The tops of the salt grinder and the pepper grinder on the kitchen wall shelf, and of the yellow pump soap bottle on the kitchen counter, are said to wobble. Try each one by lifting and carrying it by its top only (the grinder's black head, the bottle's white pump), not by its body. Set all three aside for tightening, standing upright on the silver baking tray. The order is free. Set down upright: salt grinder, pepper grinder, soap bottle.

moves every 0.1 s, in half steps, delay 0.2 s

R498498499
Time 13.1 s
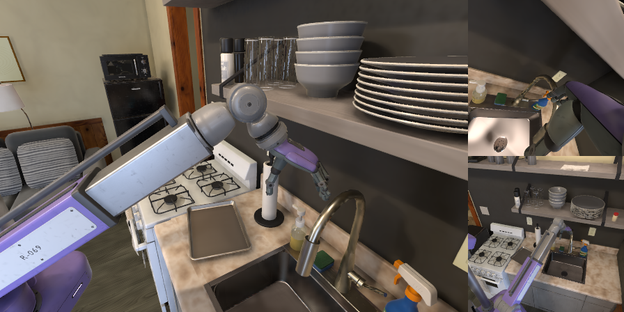C524 R534574361500600500600500498093t515490622i521603619m504605623r487605619l472602598e484536354

hold
Ri501500500r500493502l500498501
Ri502500500m501500500r500464501l501481507
Rm502500500r501442485l504457503
Rm502500500r503438464l509439482
Ri501500500r504460461l509451468
Rr503483471
Rr501496487l503492483
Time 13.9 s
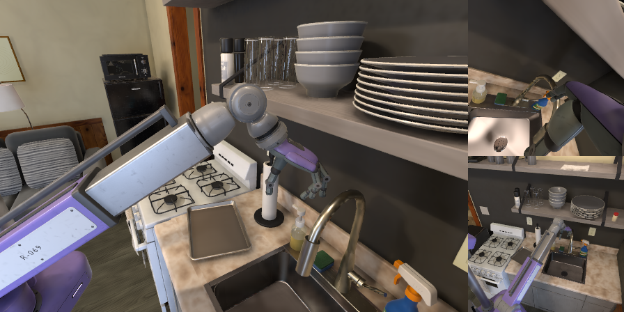C524 R534574361500600500600500498093t515490622i523603619m505605623r487559616l474572605e484536354

Rl502498494
R492496502498498501500t500504500i500497501m500496500r500500497l501499497
R484492511496494499500t500507500i500494502m500493500
R469484525489486499500t500510500i500491503m500490500l501500499
R456478537483480498500t500511500i500492502m500489500
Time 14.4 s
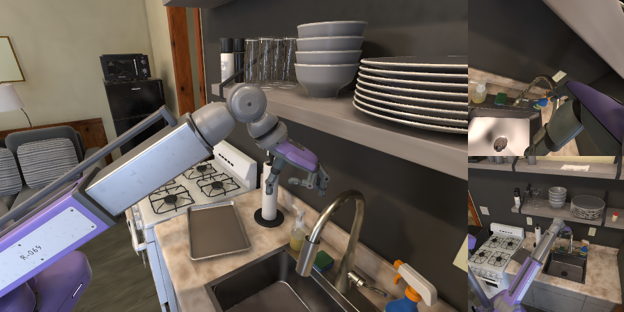C524 R534574361500600499600500498093t515491622i524603619m506604623r491532579l481532572e484536354

R445472550479474499500t500511500i500491502m500489500
R437468559477470498500t500505500i500496501m500495500
R434464564476468496500t500503500i500497501m500496500
R435462565476468494500t500501500i500497500
R439462564475468492500t500502500
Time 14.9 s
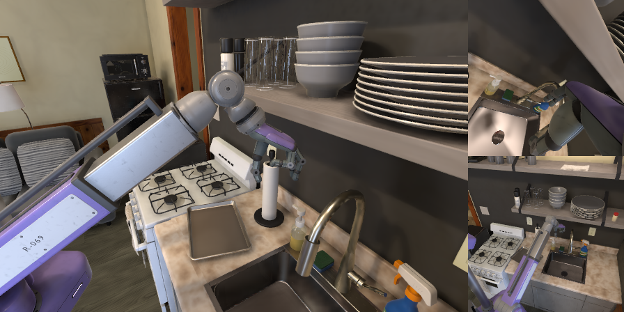C524 R523569371503599485599500516069t515506622i524591623m506589623r491532578l482532571e474532364

R441462566477468492500t500502500i500498500m500497500
R442460568477468492500t500511499i500494500m500493499r500499496l501500497
R444456569478470489500t500499500i500499500m501500500r500499500l501500500
R447454571478470487500t500498500i500501500m500502500
R449454572477468485500r500500502
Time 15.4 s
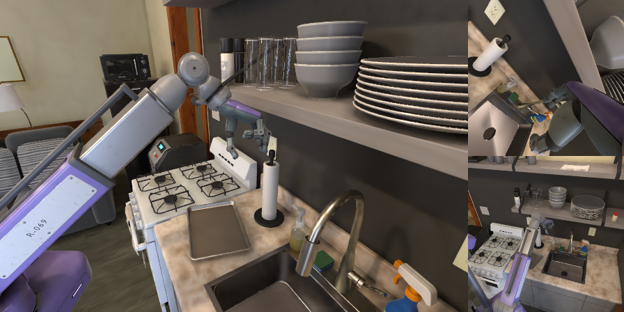C524 R508559387516593467590499543061t515510622i524586623m506585623r491532577l482532570e458527380

R451454571479468485500
R453454571481468484500
R453454571483468482500
R455454570483468482500
R455456572483468482500
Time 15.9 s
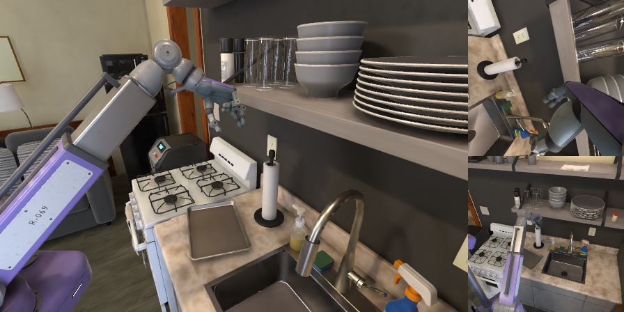C524 R496548405538582457575499566064t515508622i524587623m506587623r492531578l482532570e443521394

R457456572484468479500
R457454572486468479500
R459454571488468478500
R459454571489468476500
R463456570491468475500
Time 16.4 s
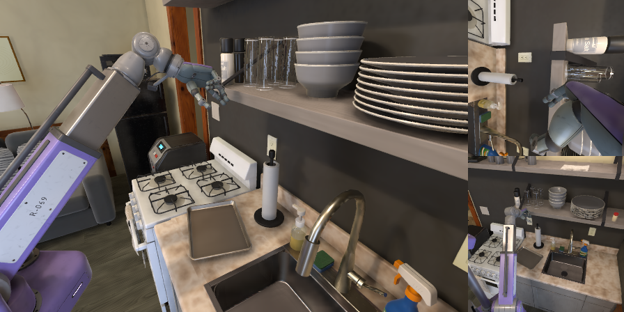C524 R487537422561568459557499583064t515508622i524588623m506587623r492531578l482532570e429517406

R465456570491468475500
R467454569491468475500
R471452570493468475500
R477448568496466476500
R485446566498466476500
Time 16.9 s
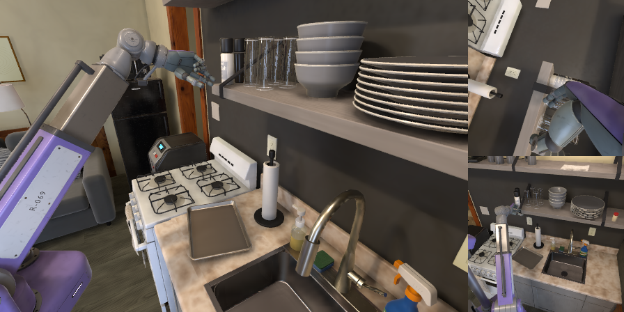C524 R478525442582550473532498595064t515508622i524588623m506587623r492531578l482532571e418514413

R493442564498466476500
R503438563500466477500
R511436561500464477500
R517438553501466479500
R519440547501470481500
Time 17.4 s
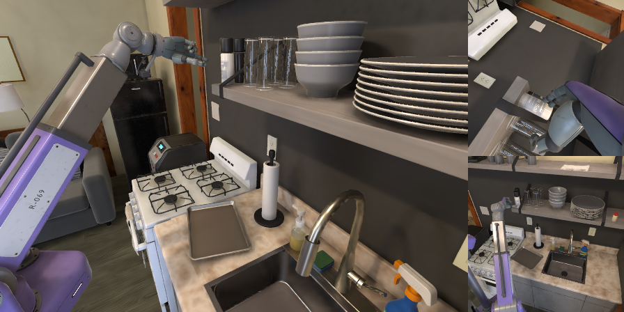C524 R474509462596529500500499600064t515508622i524588623m506587623r492531578l482532571e417509419

R518452536502476485500
R515466525501484489500
R508480512503490495500
R502490501501496498500
hold
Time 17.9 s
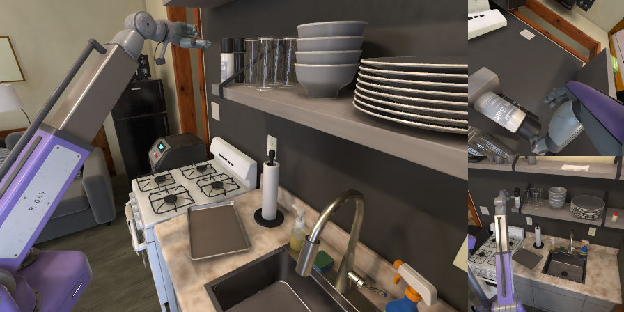C524 R478496474596515522478500597064t515508622i524587623m506587623r492531578l482532571e426502421

hold
hold
hold
hold
R499496496
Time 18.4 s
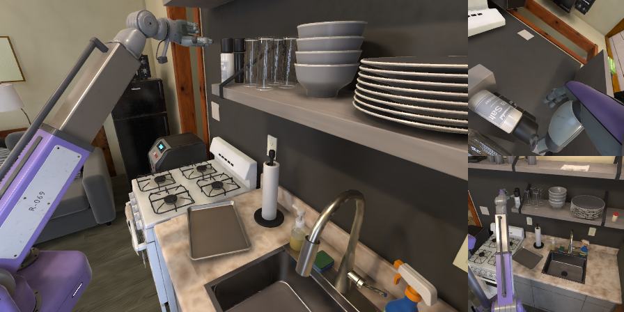C524 R478495475596514524476500597064t515508622i524587623m506587623r492531578l482532571e427502421

hold
hold
hold
R507500494500496500500
R512502492500492500500
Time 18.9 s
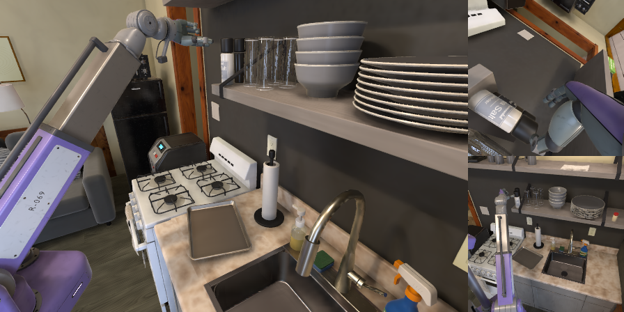C524 R478495475596514524476500597064t515508622i524587623m506587623r492531578l482532571e427502421

R522504490500488500500
R528504488500484500500
R536504488500482500500
R542504493500482500500
R541504499501488502500
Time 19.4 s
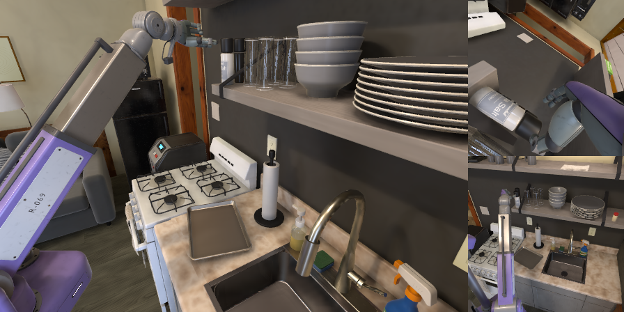C524 R481496474595514529470500595064t515508622i524587623m506587623r492531578l482532571e433502418

R536504505501492502500t500502500i500497500m500498500
R529502507t500505500i500494500m500495500
R522500506i500494500
Rt500504500i500495500m500495500
hold
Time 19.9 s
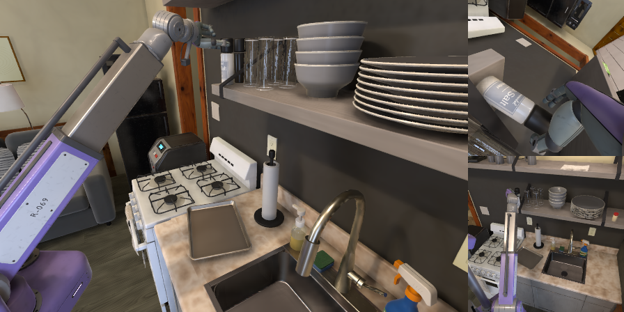C524 R492497475590515540459500591060t515509622i524585623m506585623r492531578l482532571e445503416

R499498496
Rt500502500i500496500m500496500
Ri500494500m500495500
Rt500502500m500495500
Rt500503500i500495500m500495500
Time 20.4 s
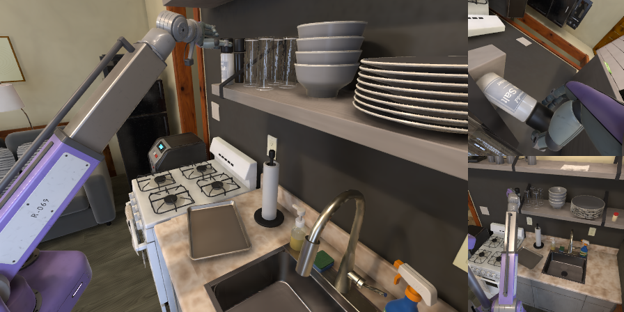C524 R493498476590514540459500591051t515514622i524579623m506580623r492531578l482532571e446503417

Rt500504500i500496500m500495500
Rt500499500i500501500m500495500
Rt500501500i500499500m500499500
Rt501513497i499494499m500495498r500500497l501500499
Rt502526493i499488498m500490496r500499496l501499497
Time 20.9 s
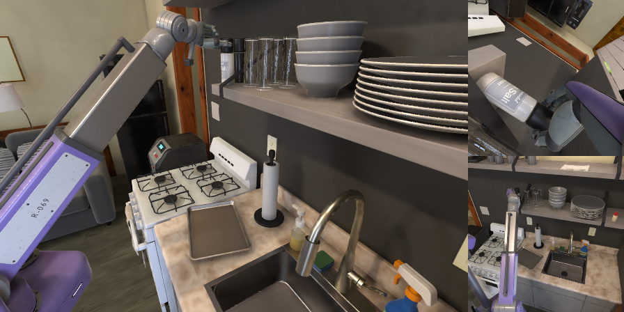C524 R493498476590514540460500591043t515515622i524574623m506573623r492531578l482532571e446503417

Rt502532490i498484497m500485495r500499496l502499496
R499494498t502530491r500499496l502499496
R498484499t502530491i498483497m500484495r500499496l502500496
R497480497r500499496l501499496
Rm499484495r500499496l501499496
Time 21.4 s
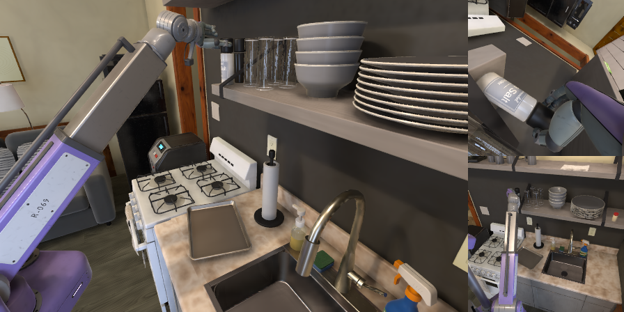C524 R493497476590515540460500591039t516518622i523573623m506572623r492530575l483531566e446503417

R499492496r500499496l501499496
Rt502531490r500499496l501500497
Rr500499496
Rr500499496l500501498
hold
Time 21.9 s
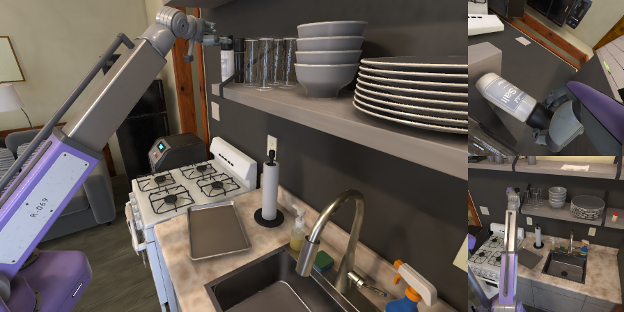C524 R493495476590515540460500591039t516517622i523572623m506572623r492529569l484530560e446501417

R497496497
Rr500500497l500501499
hold
hold
R481496493
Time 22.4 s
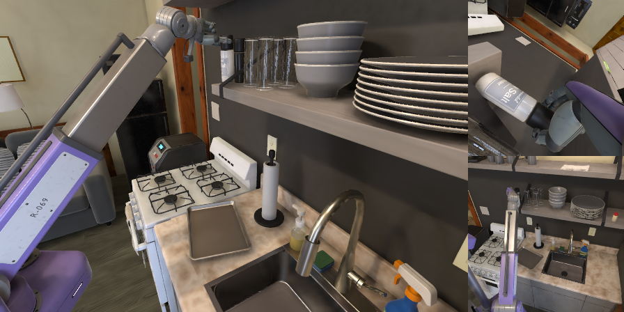C524 R493495476590515540460500591039t516518622i523572623m506572623r492528566l483531557e446501417

R465496493
R443494505499502498500
R433494527499504498500
R427496557500508500500
R426502578500512500500
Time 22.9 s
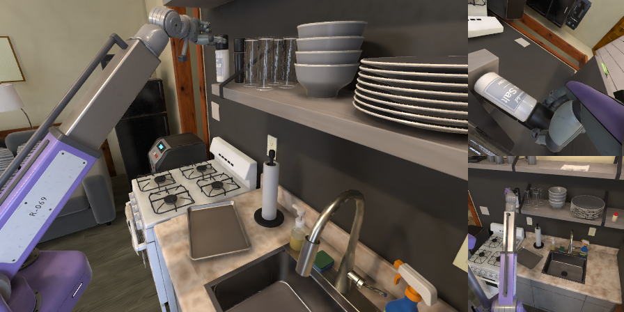C524 R489495475591514540460500592039t516518622i523572623m506572623r492528565l483531557e441501417

R433520581500514500500
R439542566502512499500
R447570541502512499500
R453592519500514500500
R465606501500514500500
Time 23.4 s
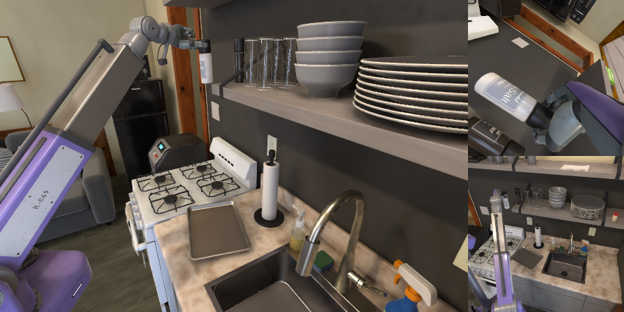C524 R470499493594514531469500595039t516518622i523572623m506572623r492528565l483531557e423504434

R475614490500512500500
R486616481500512500500
R491614475500512500500
R498614471500510500500
R502614468499510502500
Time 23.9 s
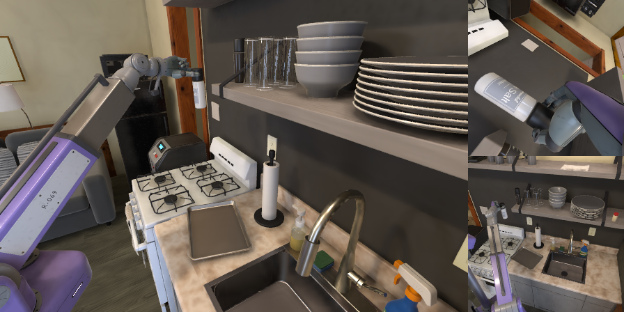C524 R462526493597513520480500598039t516518622i523572623m506572623r492528565l483531557e411529437

R508614467499510502500
R511612466501512502500
R517612464500510500500
R519610464500510500500
R523610463498510501500
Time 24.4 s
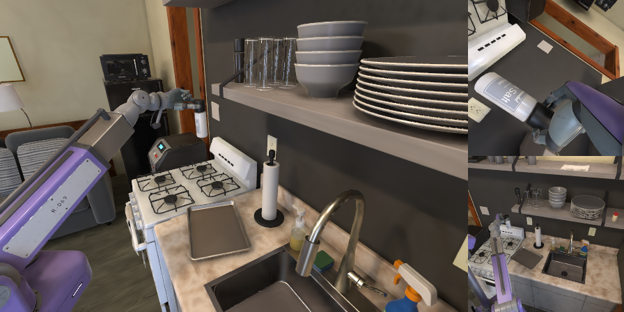C524 R464555486598514511489500599039t516518622i523572623m506572623r492528565l483531557e408555432

R523610463499510502500
R525608462501510502500
R527606462500510500500
R527608462500510500500
R527610464498510501500
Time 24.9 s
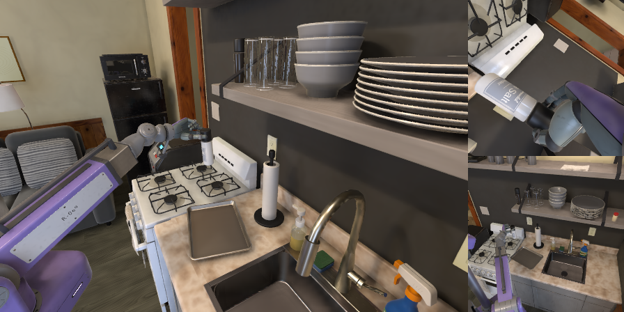C524 R469583477599514503497500600039t516518622i523572623m506572623r492528565l483531557e410579426

R527610464499510502500t501530491i499484497r500501498
R526610466501508502500
R523610469501506502500
R518608474500506500500
R514596482
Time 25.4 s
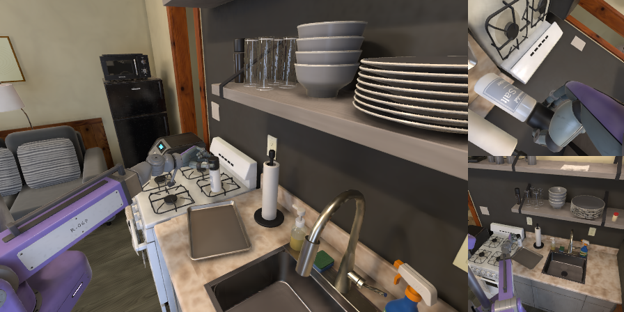C524 R477611468599514495505500600039t515518622i524572623m506572623r492528564l483531556e413602421

R508580490
R503558495501502502500
R499540496
R499528498
R499522498
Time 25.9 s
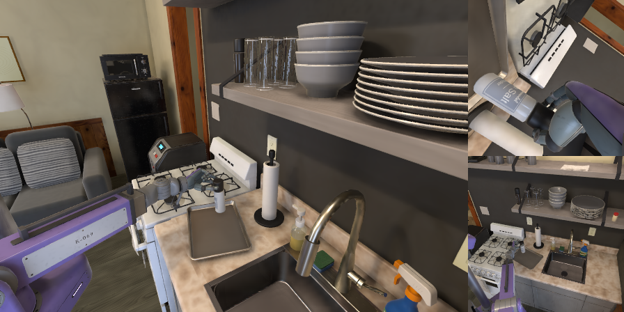C524 R480634464599513492508500600039t515518622i524572623m506572623r492529564l483531556e415621419

R499514498
hold
hold
hold
R499500498
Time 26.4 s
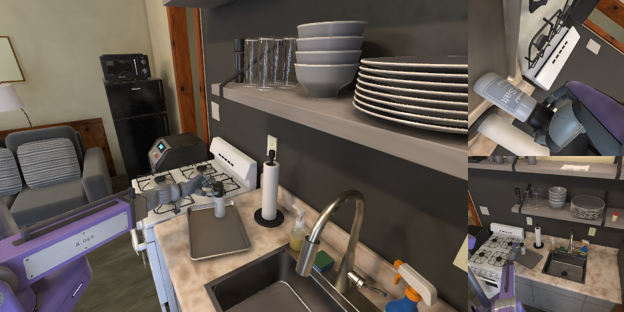C524 R480639464599514491509500600039t515518622i524572623m506572623r492529564l483531556e415625419

R499504498t501523494i499488498m500488496
Rt500508499i500496500m500496499r500500499
Rt501500500i500501500m500501500r500500501
Rt501500500r499500500
Rt501500500i500501500m500501500r500500499
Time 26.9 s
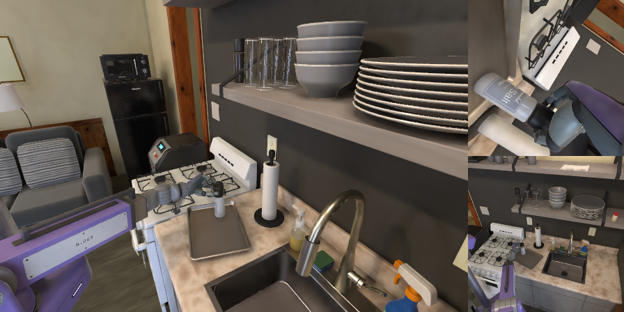C524 R480639464599514491509500600040t514517622i524573623m506572623r493529564l483531556e415625419

Rt501500500i500501500m500501500r500500499
Rt501498500i500503500m500503500
Rt501495500i500507500m500507500r500500503l500499504
Rt501494500i500509500m500509500r500499505l500500504
Rt500497500i500506500r499501509l500500509
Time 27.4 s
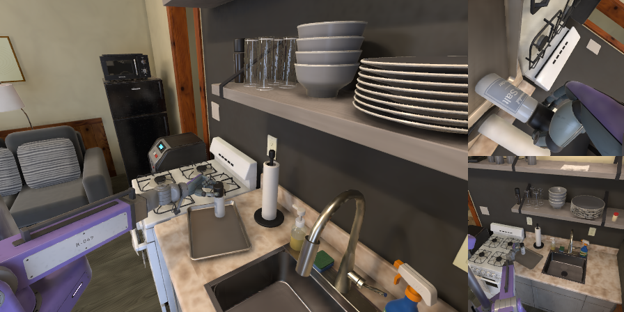C524 R480640464599514491509500600045t515515622i524575623m506575623r493529564l483531557e415625419

R499496498r499501506l500500505
R498482499t500498500i500504500m500504500r499501504l500501508
R496464499t500497500i500504500m500504500r500501503
R492438500r500501503l500502505
R488418501499498498500r500501502l500501502
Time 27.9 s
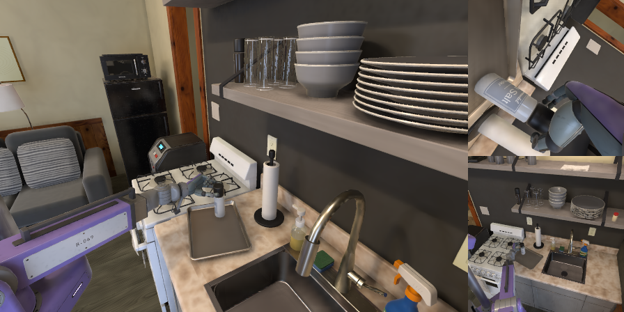C524 R479639464599514491509500600059t515510622i524584623m506584623r492529573l482531565e415624419

R482398503i500501500r499501502l500501502
R480388503501496498500l500500502
R481382505503494497500
R481382507503492495500
R480382510503492495500
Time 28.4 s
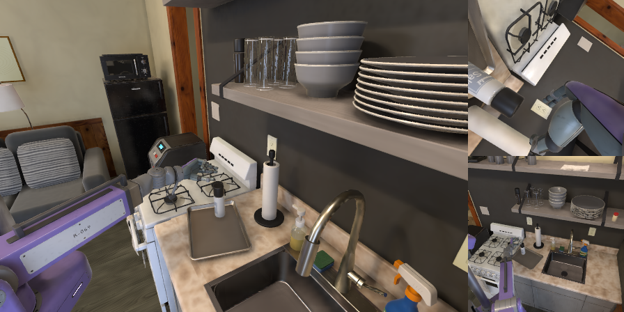C524 R476618465599514493507500600065t515508622i524587623m506587623r491531578l482532570e412608419

R480382510503492495500
R480380510502492493500
R482382509502492493500
R482382511503492495500
R484382511503492495500
